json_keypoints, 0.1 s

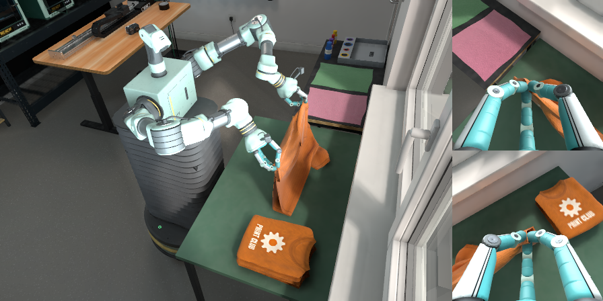R 594 -200 224, 65 -20 -73, -70 -54 -47, 2, tips 0 -10 144, 7 3 144, -8 4 144. L 590 221 223, 59 34 -73, 79 -42 45, 0, tips 0 9 144, 6 -5 144, -4 -5 143. Base. Camera 842 -1000 1094, -35 64 -68, 91 40 -9
{"right": {"points": [515.9, -175.4, 311.8, 601.4, -193.7, 228.9, 586.1, -205.5, 218.6], "thumb": [0.0, -10.4, 144.4], "index": [7.0, 3.0, 143.6], "middle": [-7.9, 4.0, 143.9]}, "left": {"points": [518.5, 179.7, 310.5, 597.6, 216.6, 227.6, 581.8, 225.0, 218.6], "thumb": [0.0, 9.2, 144.2], "index": [6.2, -5.1, 144.2], "middle": [-4.4, -5.1, 143.2]}, "base": [0.0, 0.0, 0.000]}

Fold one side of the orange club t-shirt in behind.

{"right": {"points": [495.4, -176.0, 290.0, 578.7, -192.4, 204.1, 558.4, -207.5, 191.9], "thumb": [0.0, 5.3, 134.6], "index": [-13.6, -7.9, 127.8], "middle": [12.7, -7.9, 128.3]}, "left": {"points": [497.9, 179.3, 289.2, 576.6, 214.3, 204.4, 552.4, 226.9, 192.4], "thumb": [0.0, -7.1, 134.5], "index": [-14.0, 8.0, 128.3], "middle": [13.4, 7.8, 128.2]}}
